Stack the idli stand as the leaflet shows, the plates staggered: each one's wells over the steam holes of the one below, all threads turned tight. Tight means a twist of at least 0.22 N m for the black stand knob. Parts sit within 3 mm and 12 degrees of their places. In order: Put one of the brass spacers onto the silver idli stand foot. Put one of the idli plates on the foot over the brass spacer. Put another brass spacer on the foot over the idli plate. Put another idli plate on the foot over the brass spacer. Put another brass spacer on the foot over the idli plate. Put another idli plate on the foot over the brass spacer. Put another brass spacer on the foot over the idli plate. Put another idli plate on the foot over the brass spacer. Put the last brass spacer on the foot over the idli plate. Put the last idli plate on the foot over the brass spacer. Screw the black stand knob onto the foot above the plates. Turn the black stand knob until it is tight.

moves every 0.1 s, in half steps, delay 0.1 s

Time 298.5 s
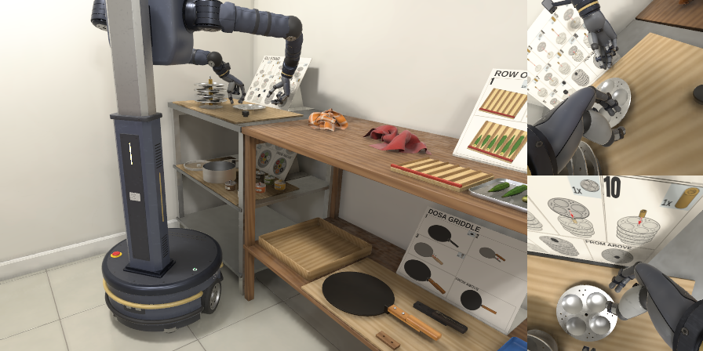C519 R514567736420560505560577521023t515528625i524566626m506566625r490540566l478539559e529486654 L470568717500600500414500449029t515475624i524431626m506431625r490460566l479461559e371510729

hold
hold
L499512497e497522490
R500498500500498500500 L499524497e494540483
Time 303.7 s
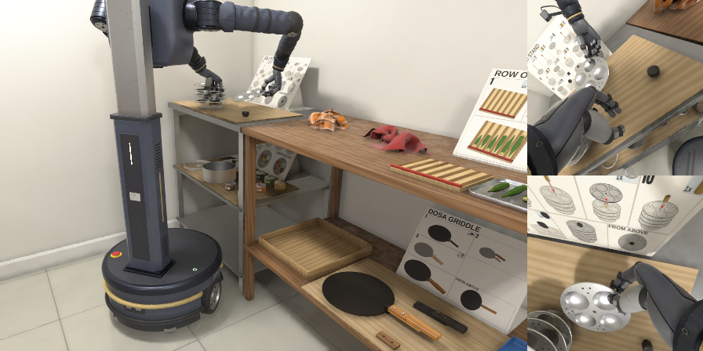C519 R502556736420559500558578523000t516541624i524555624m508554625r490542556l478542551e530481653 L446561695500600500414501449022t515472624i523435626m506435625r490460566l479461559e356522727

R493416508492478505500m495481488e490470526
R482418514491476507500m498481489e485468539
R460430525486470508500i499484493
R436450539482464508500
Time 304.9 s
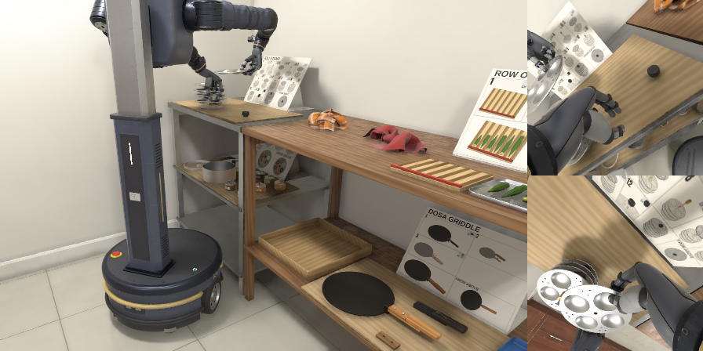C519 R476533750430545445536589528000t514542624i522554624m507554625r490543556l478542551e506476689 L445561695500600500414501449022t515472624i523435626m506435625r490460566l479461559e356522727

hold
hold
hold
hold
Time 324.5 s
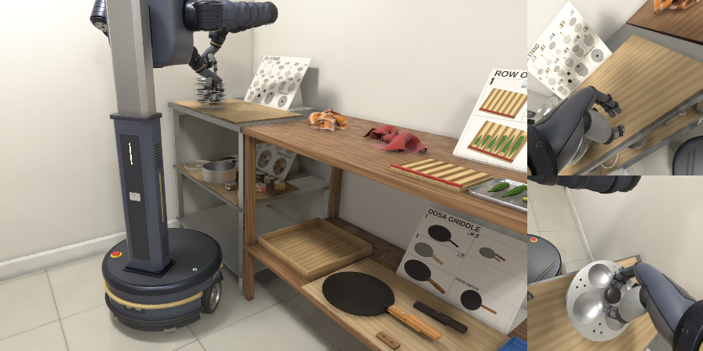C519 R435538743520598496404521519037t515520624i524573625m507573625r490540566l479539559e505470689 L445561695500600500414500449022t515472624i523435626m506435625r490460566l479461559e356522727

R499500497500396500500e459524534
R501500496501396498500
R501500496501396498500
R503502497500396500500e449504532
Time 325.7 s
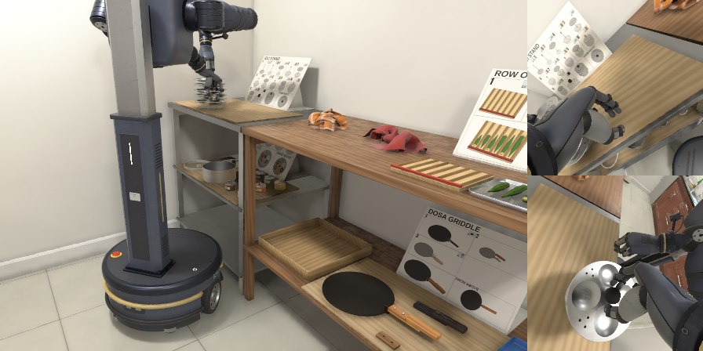C519 R435538743495598520522520405037t515520624i524573625m507573625r490540566l479539559e483475704 L445561695500600500414501449022t515472624i523435626m506435625r490460566l479461559e356522727

hold
Rt500505500i500495500m500496500
R500500500502502501500
R500500500502504501500t500505500i500495500m500496500
R500500500500508500500t500499500i500495500m500496500
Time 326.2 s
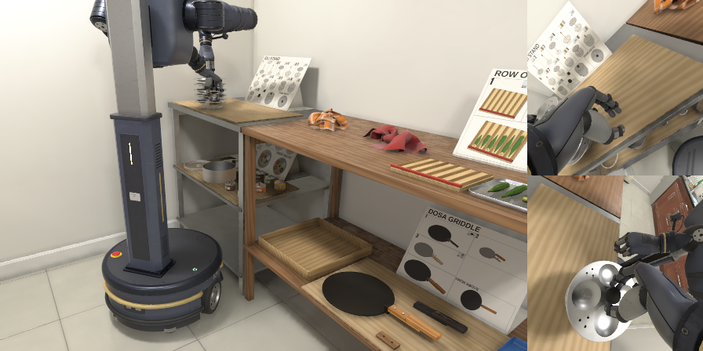C519 R435538743495598520521521404031t515523624i524570625m507570625r490540566l479539559e484475703 L445561695500600500414501449022t515472624i523435626m506435625r490460566l479461559e356522727

R498500499500524500500t501507498i499497499m500497499
R496500500501546498500t503523493i499490497m499490496r500501498l500500498
R495500502500572500500t505537486i498484495m499484493r500500497e518502492 Le499500502
R496498500500594500500t505539484i498481494m499483493r500500497l501500497
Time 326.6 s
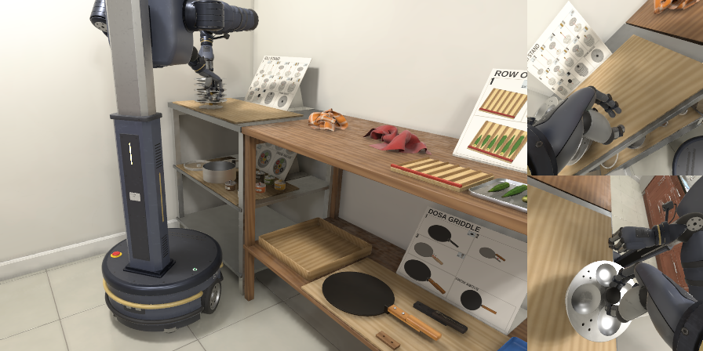C519 R435538743500598521502521402028t515524624i524568625m507568625r490540566l479539559e485476703 L445561695500600500414501449022t515472624i523435626m506435625r490460566l479461559e356522727

R496498500502602501500i497480494m499482493r500500497
R496498500502604501500t505538484r500500497l501501498e547500473
R497498501502604501500t505536485i497481494m499483494r500500497l501501498
R497500503502604501500t504533487i497483494m500486494r500500497l500500498e549488467 Le500498500
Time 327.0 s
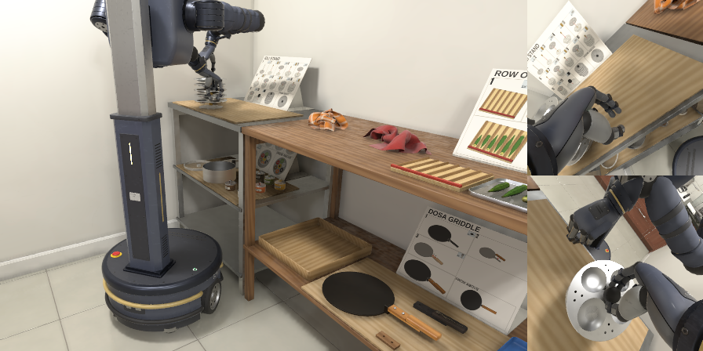C519 R434538743515598515435521427026t515526624i524567625m506567624r490540562l479539556e493477699 L446561695500600500414500449022t515472624i523435626m506435625r490460566l479461559e356522728

R497500503502604501500t504529490i498486496m500488495l500500498
R499498504502604501500t503525492i498488497m500490496r500501497l500500498e543478467
R499498504500602500500t503523493i498489497m500491497l500501498
R499500504500600500500t502520494i498490497m500492497e525462475
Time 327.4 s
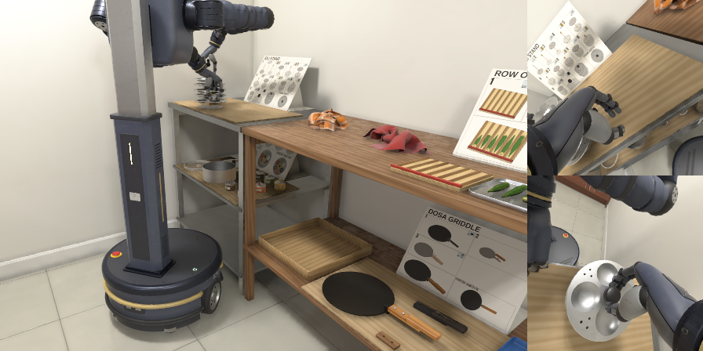C519 R435538743521598501402521496026t515525624i524567625m506567625r490540559l479540553e503474692 L445561695500600500414500449022t515472624i523435626m506435625r490460566l479461559e356521728

R499500504502594501500t502519494i498491497r500501499l500501499
R499498502502590501500t503521494l500501499
R501498503500588500500t503526492i499488497m499490496r499501499e496452494
R501500503500588500500t505532489i498485496m499487495r499501499e491466501
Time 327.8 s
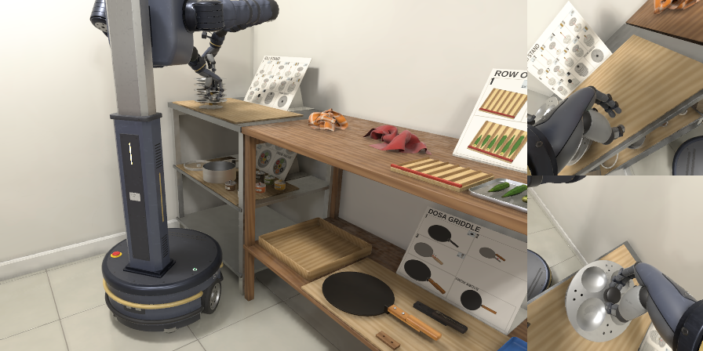C519 R435538743516598487424521562027t514525624i523567625m507567625r490542557l478541551e506466688 L445561695500600500414501449022t515472624i523435626m506435625r490460566l479461559e356522728

R501500503500590500500t505534487i498483495m499485494
R501498503500594500500i498484495
R501498503498598499500t505532488m500486495
R502500501498602499500
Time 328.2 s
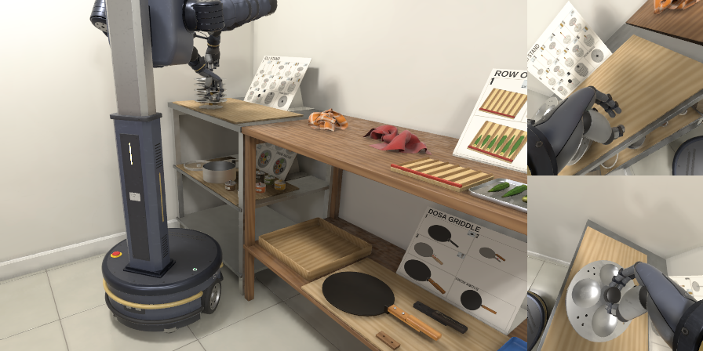C519 R435538743504598480480520596026t514526624i524567625m506567625r490542556l478542551e504460689 L446561695500600500414501449022t515472624i523435626m506435625r490460566l479461559e356522728

R502500501499604497500t505529490i498486496m500488496r500501500e454490531
R500498500499606497500t504527491i498487496m499489496
R500498500498606499500t504525492i498488497e448500534
R501500498500606500500t505524493i498489497m500490496
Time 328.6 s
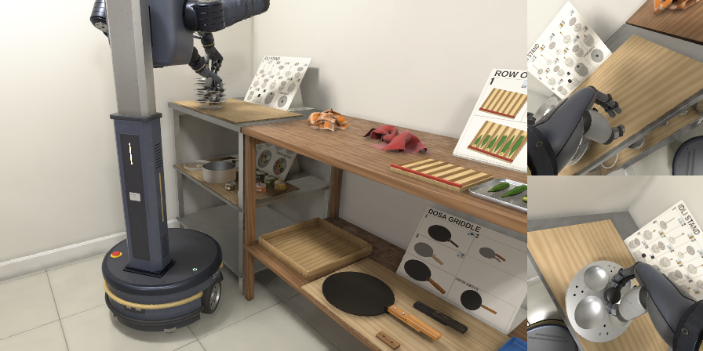C519 R435538743489598483554520582026t514525624i524567625m506567625r490543556l478542551e495459695 L445561695500600500414500449022t515472624i523435626m506435625r490460566l479461559e356522728

R501500498498606499500t505523493e452512529
R501500496498606499500t505522494i498490497m500491497
R499500497498602499500e464518521
R499500497497586501500t504523493
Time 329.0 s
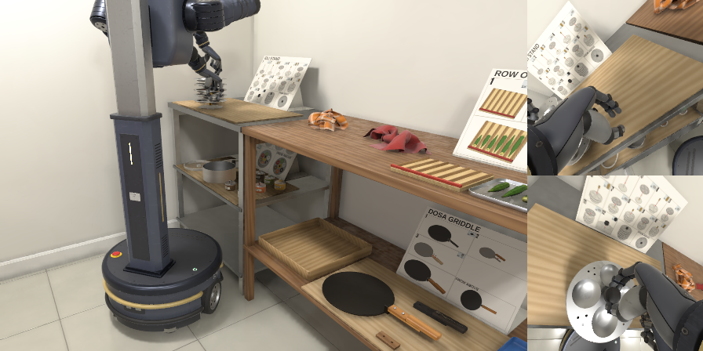C519 R435538743480598498596520519027t514525624i524567625m507567625r490543556l478542551e486461701 L445561695500600500414500449022t515472624i523435626m506435625r490460566l479461559e356522728

R499500497497564501500t505525492i498488497m500490496
R500500500497536501500t505526491i498487496m500489496
Rt505528491i498486496m500488496
R500498500t505528490
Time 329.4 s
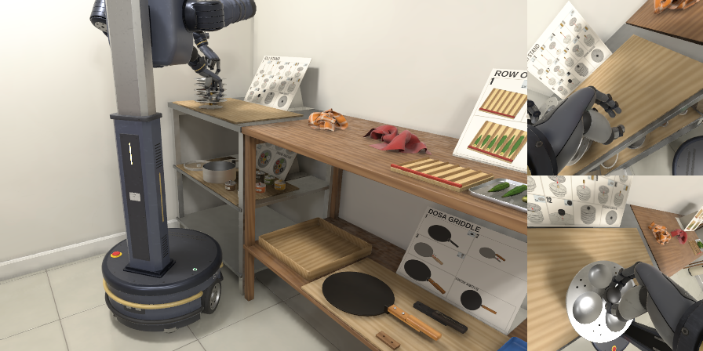C519 R435538743481598507594521472027t514525624i523568625m506567625r490543556l478542551e482464703 L445561695500600500414501449022t515472624i523435626m506435625r490460566l479461559e356522728

Rm499488495
Rt503522493i499489497m499491496
Rt501507498i500496499m500497499
R500500500500494500500t500499500i500501500m501501500
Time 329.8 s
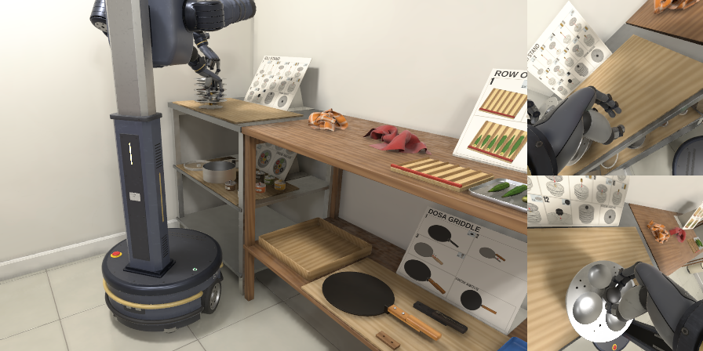C519 R435538743481598507593520471027t514526624i523568625m506567625r490543556l478542551e482464703 L445561695500600500414501449022t515472624i523435626m506435625r490460566l479461559e356522728

R502500501500474500500t500498500i500502500m501502500e503490497
R501498503500452500500t500497500i500503500m500503500
R499500502499426502500t500497500i500504500m500504500
R499500502497406501500i500502500e531482482
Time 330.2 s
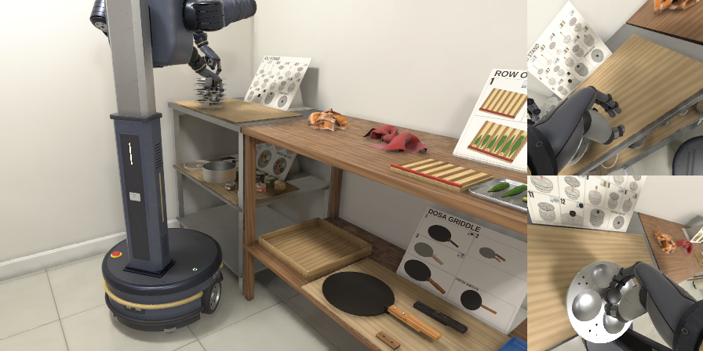C519 R435538743480598503597520490032t515522624i524570625m507570625r490543556l478542551e483462702 L445561695500600500414501449022t515472624i523435626m506435625r490460566l479461559e356522728

R499500502500398500500t500498500r500500501l500500501
R499500504501396498500r500498503l500498504
R497498503500396500500i500501500r500499503l500499503e542490473
R497498501500396500500t501500500r500498506l501498505
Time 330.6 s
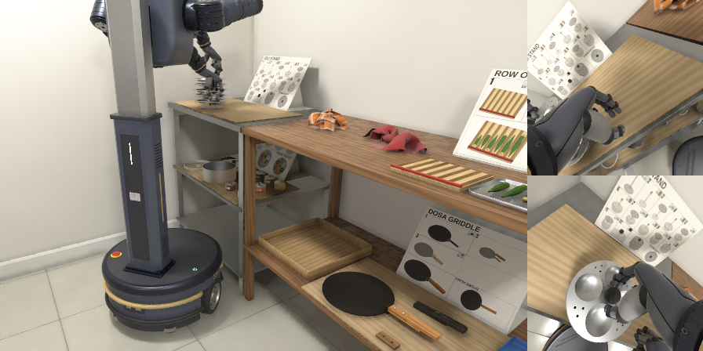C519 R435538744484598488578520559037t514520624i524572625m507573625r490542557l478541552e490460698 L445561695500600500414501449022t515472624i523435626m506435625r490460566l479461559e356522728

R497500501500396500500r500499504l501500503
R496502499500398500500r500500504l500500503e544506470
R496502499500400500500t500501500r500500502l500500502
R496500499500400500500r500500502
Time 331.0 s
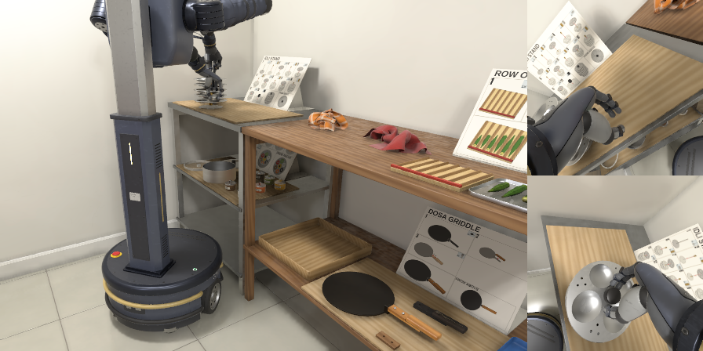C519 R435538744498598480512520597038t515520624i524573625m507573625r490541563l478540557e500460692 L445561695500600500414501449022t515472624i523435626m506435625r490460566l479461559e356522728

R496500499499406502500r500500502e524514483
R498500499499412502500r500500502l501500501
R498500499500414500500r500499501
R496500499500412500500
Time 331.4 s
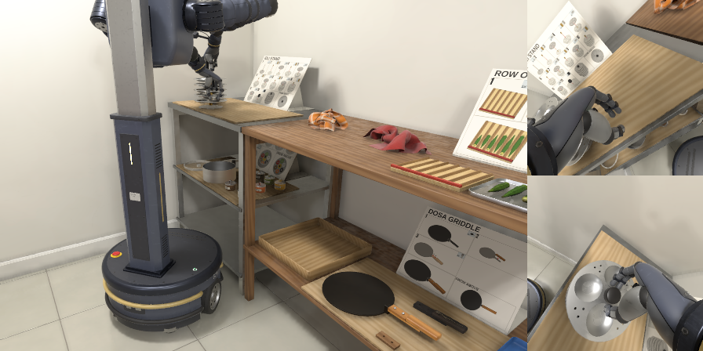C519 R434538743512598483445521581037t515521624i524573625m507573625r490541566l478539559e506463688 L445561695500600500414501449022t515472624i523435626m506435625r490460566l479461559e356522728

R499500497500412500500e502554507
R499500497498408499500
R501502496498402499500
R500500496500398500500
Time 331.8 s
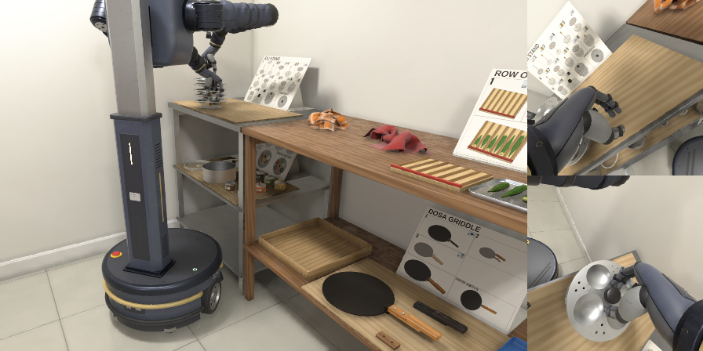C519 R434538743521598494406521528037t515521624i524573625m507573625r490540566l479539559e506473689 L445561695500600500414500449022t515472624i523435626m506435625r490460566l479461559e356522728

R500500496500396500500
R500500496500394500500e455510534
R501500496500394500500
R503500499501396498500
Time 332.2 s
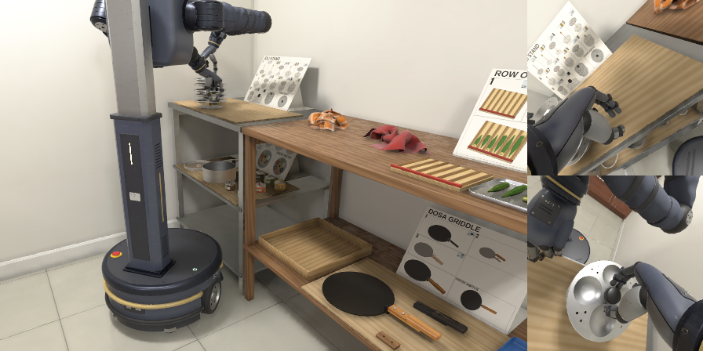C519 R434538743518598510414521453037t515521624i524573625m507573625r490540566l479539559e498478696 L445561695500600500414500449022t515472624i523435626m506435625r490460566l479461559e357522728

R503500499501396498500e450488530
R503500499501396498500
R504500500501400498500e460486521
R503502499499416497500
